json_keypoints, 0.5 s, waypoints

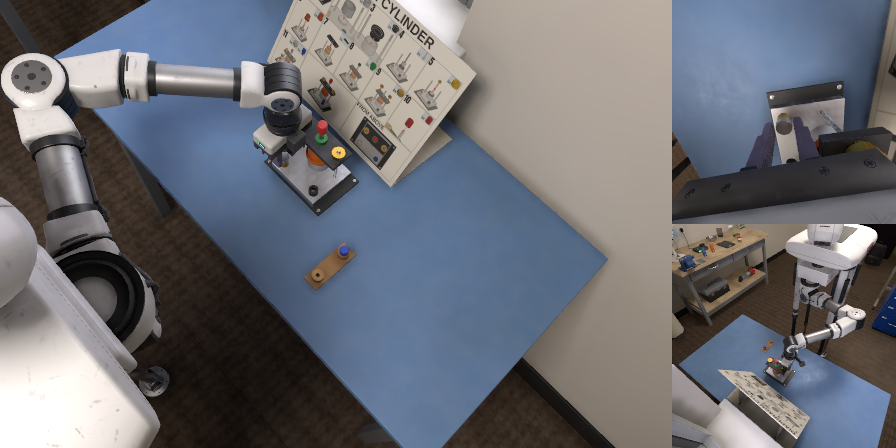R 666 129 58, 0 0 -100, 100 7 0, 27. Base. Camera 304 -289 1021, 32 23 -92, 72 -69 8
{"arm": {"points": [665.9, 129.2, 178.2, 643.1, 127.4, 58.1, 689.8, 130.6, 58.3]}, "base": [0.0, 0.0, 0.000]}

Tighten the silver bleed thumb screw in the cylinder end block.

{"arm": {"points": [665.9, 129.1, 178.2, 650.6, 128.0, 58.2, 682.3, 130.0, 58.3]}}
